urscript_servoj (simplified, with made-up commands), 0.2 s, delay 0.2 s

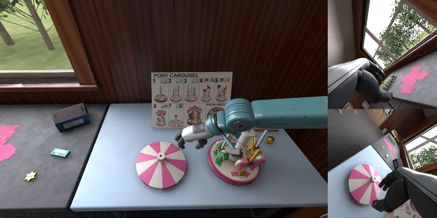R joints 80 75 -97 128 62 -37 -3, 405 -245 168, 18 -10 -98, 50 87 0, 38, tips 15 20 125, 21 73 125, 4 73 125. L joints 32 105 -73 140 -27 -72 126, 388 484 256, 57 31 -76, -67 -36 -65, 38, tips 15 -20 125, 21 -74 126, 4 -74 126. Torso joints 334. Base. Head -22 41. Camera 137 -32 638, 70 -28 -66, -37 -93 0
right: servoj([1.4031, 1.3175, -1.6982, 2.2353, 1.0798, -0.6513, -0.0474])
right: rq_move(153)
right: set_thumb([0.015, 0.020, 0.125])
right: set_index([0.021, 0.073, 0.125])
right: set_middle([0.004, 0.073, 0.125])
left: servoj([0.5671, 1.8266, -1.2716, 2.4445, -0.4794, -1.2565, 2.2042])
left: rq_move(154)
left: set_thumb([0.015, -0.020, 0.125])
left: set_index([0.021, -0.074, 0.126])
left: set_middle([0.004, -0.074, 0.126])
set_torso([0.334])
set_base([0.000, 0.000, 0.0000])
set_head([-0.3823, 0.7221])

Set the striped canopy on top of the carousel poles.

right: servoj([1.2958, 0.9550, -1.6126, 2.0162, 0.8990, -0.7661, 0.4693])
right: rq_move(154)
right: set_middle([0.004, 0.074, 0.125])
left: servoj([0.5670, 1.8280, -1.2727, 2.4454, -0.4815, -1.2567, 2.2060])
left: set_thumb([0.015, -0.021, 0.125])
left: set_middle([0.004, -0.074, 0.125])
set_base([0.000, 0.000, -0.0002])
